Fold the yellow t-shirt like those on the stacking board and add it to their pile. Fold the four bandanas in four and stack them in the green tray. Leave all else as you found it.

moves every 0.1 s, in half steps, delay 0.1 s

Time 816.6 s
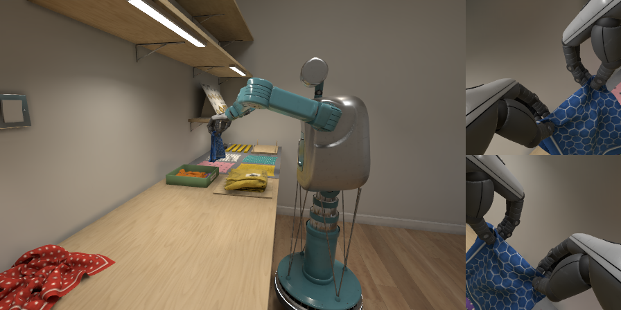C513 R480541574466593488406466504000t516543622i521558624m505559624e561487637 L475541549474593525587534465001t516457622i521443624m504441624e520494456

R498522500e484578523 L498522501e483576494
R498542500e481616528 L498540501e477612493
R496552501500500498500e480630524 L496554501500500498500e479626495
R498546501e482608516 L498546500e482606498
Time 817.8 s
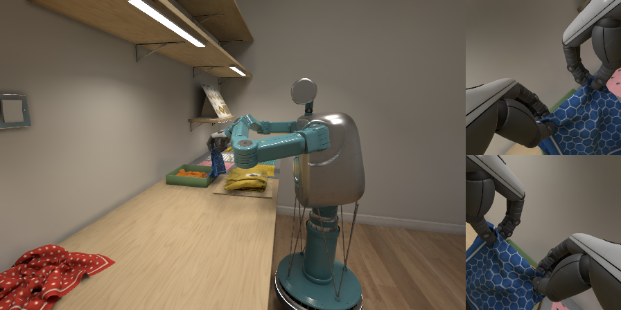C513 R480565575467594488406467504000t516543622i521558624m505559624e551543644 L474565549475593525588533465001t516457622i521443624m504441624e510548457

Re491558487 L502504499e498554518
R502498500 L502498500e502522511
hold
hold
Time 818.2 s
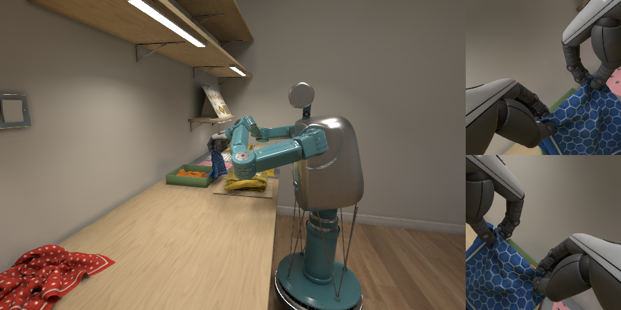C513 R480566574466593488406466504000t516543622i521558624m505559624e549555642 L475566549474593525587534465001t516457622i521443624m504441624e509560461

R498504500
hold
hold
hold
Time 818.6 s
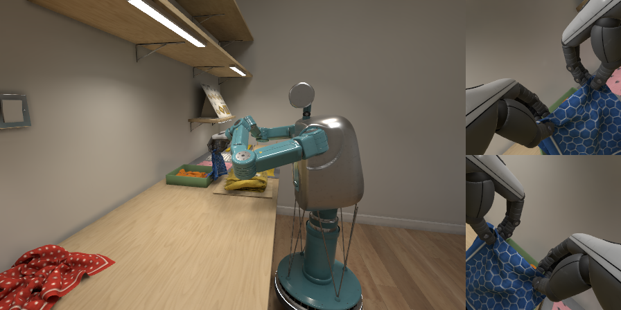C513 R480566574466593488406467504000t516543622i521558624m505559624e549555642 L475566549474593525587534465001t516457622i521443624m504441624e509560461

hold
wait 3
R496500501 L494500499
R490502500 L488500499
R480502499 L482502498
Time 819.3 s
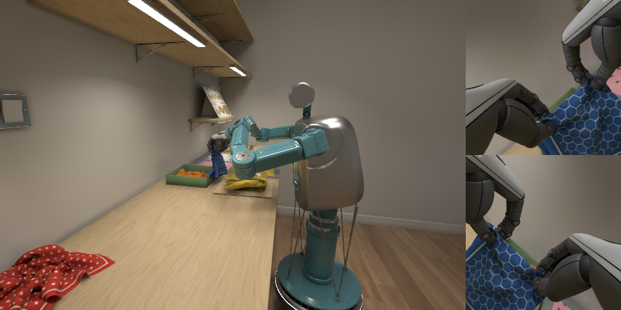C513 R479566574466593488406467504000t516543622i521558624m505559624e549555642 L474566549474593525587534465001t516457622i521443624m504441624e509560461

R473504500 L476504498
R467504500501498502500 L467506498
R463506499 L461508499501498502500
R461510501 L461508501
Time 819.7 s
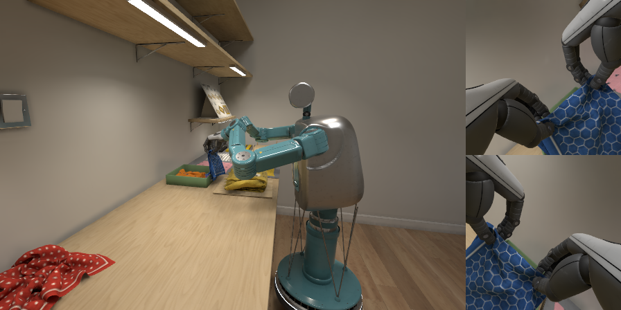C513 R474567574466593488406466503000t516543622i521558624m505559624e548555640 L468567549474593525587534465001t516457622i521443624m504441624e510560460

R458512502500500502500 L460510503
R460512503 L460512503
R462512505500500502500 L462514503
R462514505 L464514504500498502500
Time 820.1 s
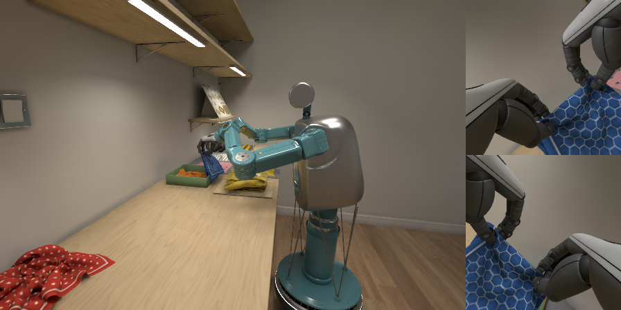C513 R465569575465593488406465503000t516543622i521558624m505559624e546556637 L460569549473593526587535466001t516457622i521443624m504441624e510561461

R462516505 L464516506
R463520508 L463520508
R466522506 L463522508
R468522507 L466522506
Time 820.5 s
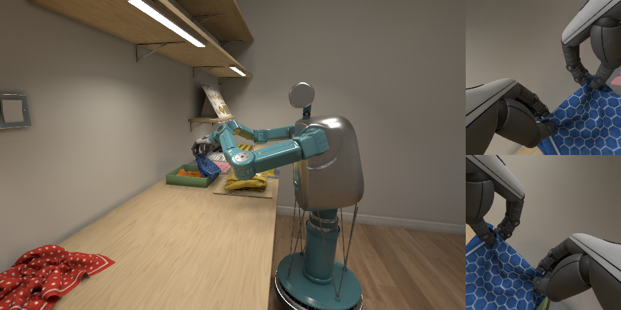C513 R457573576465593488406465503000t516543622i521558624m505559624e544557634 L452573551472593525587535466001t516457622i521443624m504441624e509561464

R467522509 L468522507e498500510
R467524509 L468522507
R467526509 L468522507
R468524507e493500488 L468524507
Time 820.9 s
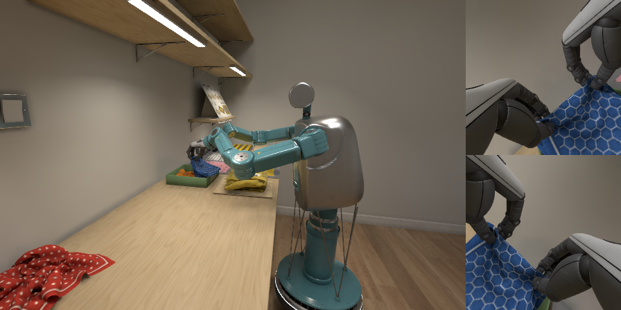C513 R450578577465593488406465503000t516543622i521558624m505559624e543559632 L445578552472593525587535466001t516457622i521443624m504441624e509562467

R468524507 L468526507500500500500
R468522507 L468526507500500498500
R468524507 L468524507
R468526507500500500500 L468524507
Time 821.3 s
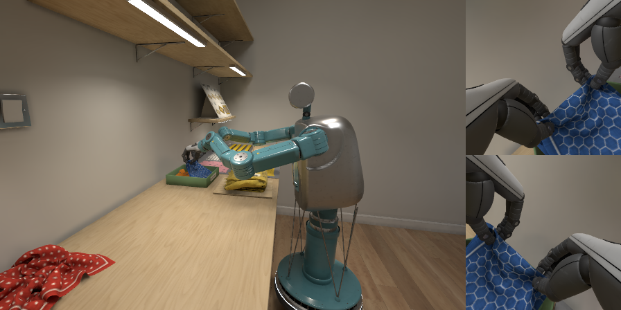C513 R443583579465593488406465503000t516543622i521558624m505559624e541559628 L438583553473593525588534466001t516457622i521443624m504441624e509563470

R470526507 L468524507
R470526507500500498500 L470526507
R470526507 L470526505500500498500
R470526505 L470528505
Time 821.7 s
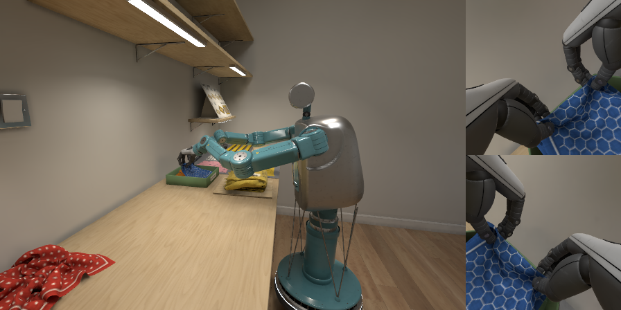C513 R437588580466593488406466503000t516543622i521558624m505559624e539560624 L432588555473593525588534466001t516457622i521443624m504441624e509563475

R472528506498500500500 L470528505
R471530508 L472530506498500500500
R472530506500500498500 L474530506
R476528505500500498500 L476528505500500498500
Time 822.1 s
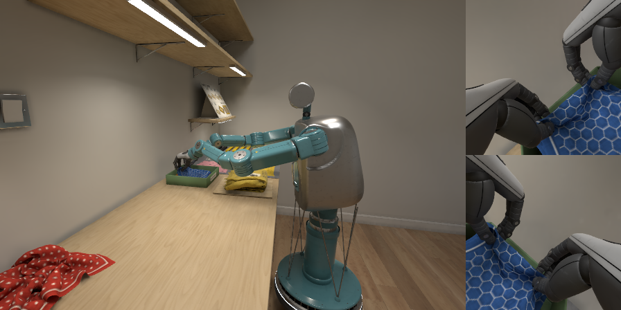C513 R431595582467593487406467503000t516543622i521558624m505559624e537560618 L426594556475594525588533466001t516457622i521443624m504441624e509563481

R481524504 L481524504
R487518503 L487518503
R491512502 L491512502
hold
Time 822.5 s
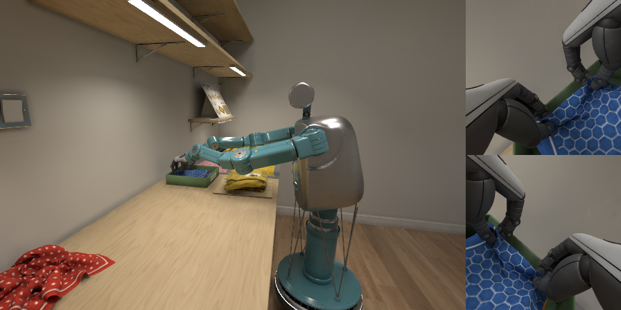C513 R427599582467594487405468503000t516543622i521558625m505559624e535560611 L422599557475594525588532466001t516457622i521443624m504441624e509563487

hold
L500500500
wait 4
Rt500505498i499495498 L500498500
R498498501m500499500
Rt500503499i500496499 L498498500t500496499
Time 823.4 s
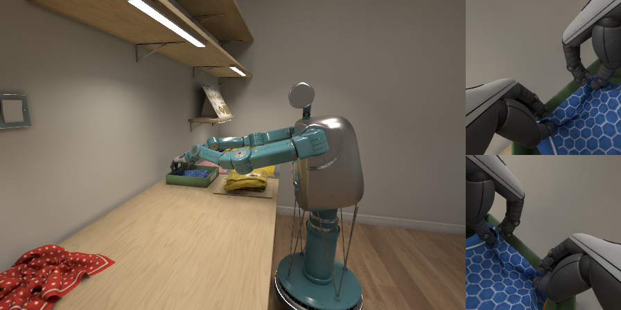C513 R427599582467594487406467503000t516543622i521558624m505559624e535560610 L422599557475594525588532466001t516457622i521443624m504441624e509563487

R498496500t500498501i500498500m500500501 L498498500t500501501i500502500m500500501
Rt499491502i500503501m500502501 L498496500t499509502i500497501m500498501
R500496500t499489502i500504501m500503501 L500494500t499511502i500495501m500497501
R500496500t499488502i500507501m500505501 L500494500t499512502i500493501m500496501
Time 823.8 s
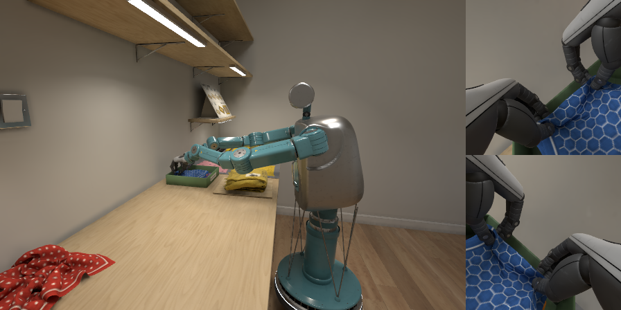C513 R427599582467594487406467503003t516541623i521558625m505560625e535560610 L422599557475594525588532466003t516459623i521443624m504440625e509563488

R500494502t500493501i500504500m500503500 L500494500t500507501
R500494502t500495500i500504500m500504500 L498494501t500505500i500496500m500496500
R500492500t500497500 L498492501t500503500
R498492500t500496500i500504500m500504500 L500492502t500504500i500496500m500496500
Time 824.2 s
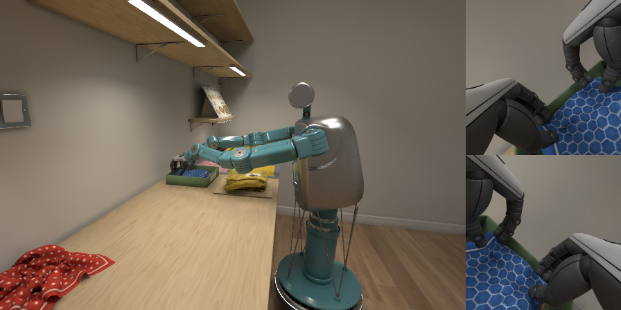C513 R427598583467594487406467503019t515530624i521564625m505564625e535559610 L421598557475594525588532466020t515470624i521436625m504436625e509562488

R498492500 L500492500i500497500
R500492500 L500494498
R500496500
hold
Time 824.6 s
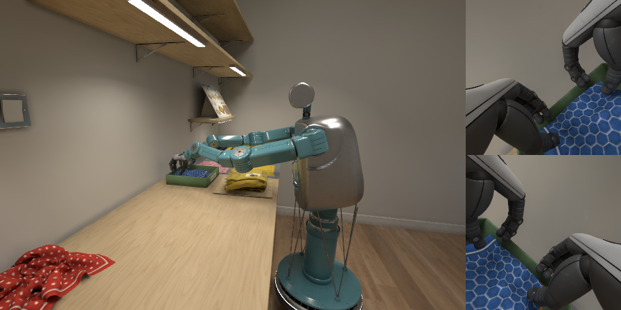C513 R426596582467594487405467503027t515526624i521568625m505568625e534558610 L421596557475594525588532466027t515474624i521432625m504432625e509561488

hold
hold
R502492500 L500492500
R504484499 L502484500
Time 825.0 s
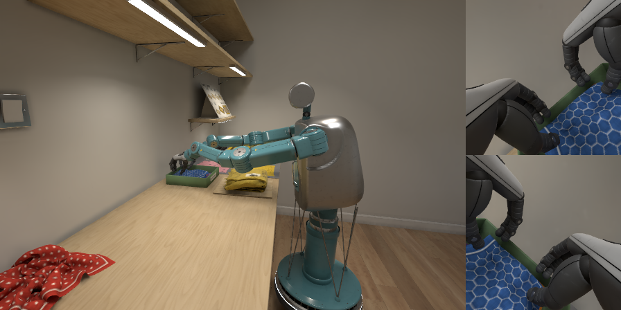C513 R426596582467594487405467503027t515526624i521568625m505568625e534558610 L421596557475594525588532466027t515474624i521432625m504432625e509561487

R506472499 L504472499
R511464498 L509464498500500502500e494484482
R515454499500500502500 L514454495
R521448499t500498500i500502500m500502500e506482534 L518448494t500503500i500498500m500497500
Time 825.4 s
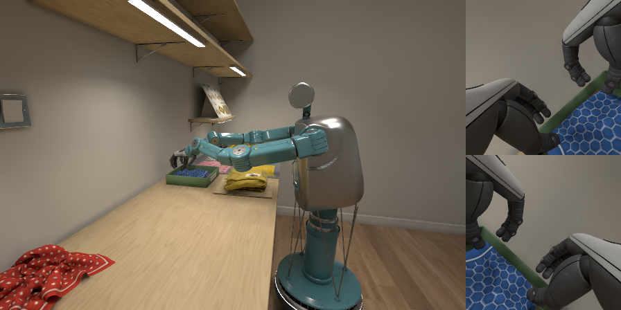C513 R428590582467594487406467503027t515526624i521568625m505568625e535557613 L423590557474593525588533466027t515474624i521432625m504432625e508560485

R525448498499500496500t500497500i500503500m500503500e503476531 L524448495499500496500i500497500
R528448496498500491500t500497500e501472523 L526448494498500491500
R532452495498500489500 L530452493496500489500
R534452496497500487500 L535454492496500489500
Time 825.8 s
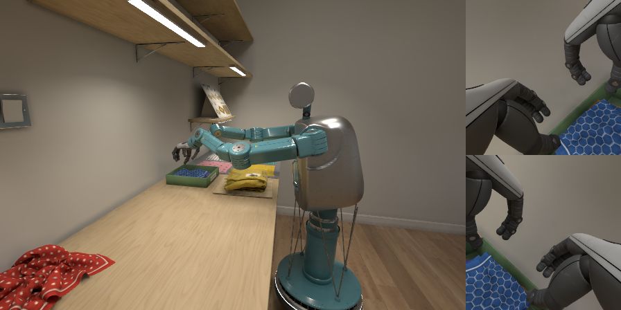C513 R433579582470594486405470504032t515524624i521570625m504571625e536553619 L428579555478595524589530466033t515477624i521429625m504429625e507556481

R538458495497498487500 L539456491497500487500
R540458495497498487500 L538458486497500487500
R544460498497500487500 L539460485497500487500
R544460498497500487500t500498500i500502500m500502500 L541462483497500487500t500503500i500498500m500497500
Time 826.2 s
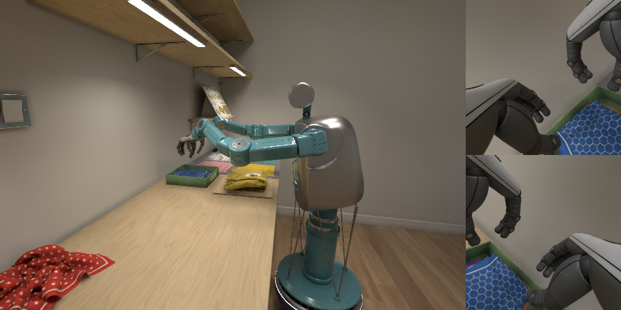C513 R442570581478596484402479504033t515523624i521571625m504571625e537548623 L436570553486597522591521465033t515477624i521429625m504429625e506551477

R545466502497500485500t500495500i500504500m500504500 L540464479497500485500t500505500i500496500m500496500
R544468504498500483500i500504500 L539466476498500483500
R539472507498500483500 L534472477496500483500
R535478506497500485500 L529478480495500485500
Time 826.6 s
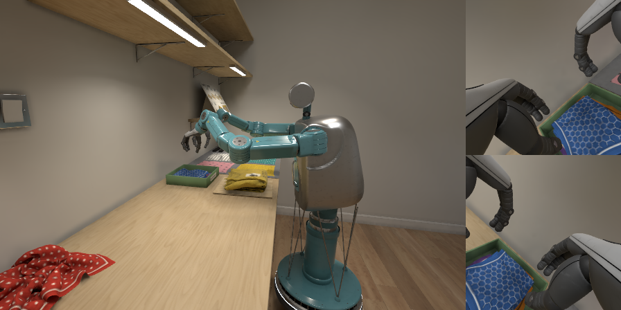C513 R452563581489598483401489504041t515519624i521574625m504574626e538544627 L445563548496598520593511465041t515481624i521425625m504425626e505548474

R525484506496500489500 L522486487498502489500
R518490504498500491500 L515492489499502494500
R510496502 L508496494499500496500
hold
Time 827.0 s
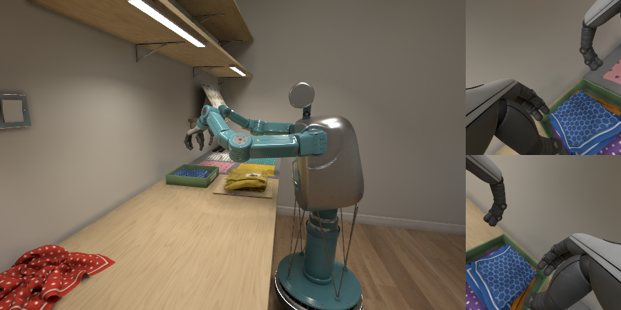C513 R457560582496598481400497504042t515518624i521575625m504575626e539542629 L449560545503598519593504465042t514482624i521425625m504425626e505546472

hold
hold
hold
B500502500
B500505500
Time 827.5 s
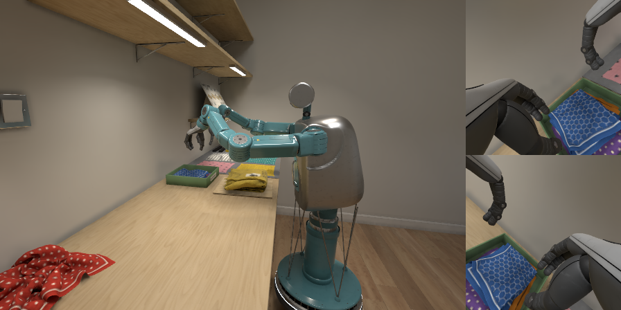C513 R457560582496598481400497504042t515518624i521575625m504575626e539542629 L449560545504598518594503465042t514482624i521425625m504425626e505545472

B500511500
B500517500
B500523500
B500528500
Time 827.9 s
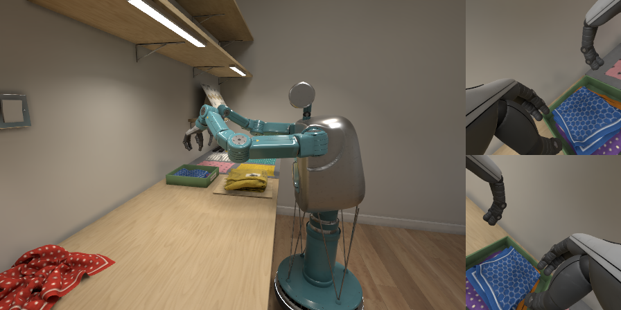C513 R456560577496598481400497504042t515518624i521575625m504575626e538542625 L448560540504598518594503465042t514482624i521425625m504425626e504545468

B500533500
B500539501
B500544501
B500548500
